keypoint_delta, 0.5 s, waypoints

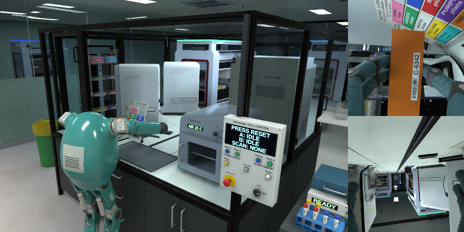R -201 794 2231, 48 39 79, -85 -1 53, 126, tips 0 -80 143, 12 79 144, -12 79 144. L -464 695 2375, -19 10 98, 6 99 -9, 38, tips 0 27 145, 12 -28 147, -12 -28 146. Base. Camera 938, 0 26 96, 100 -1 0

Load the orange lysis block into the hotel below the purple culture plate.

R502503500497494504504495498t500500500i500500500m500500500 L489482586427484476427514471t500481494i500517496m500516496 B500500500
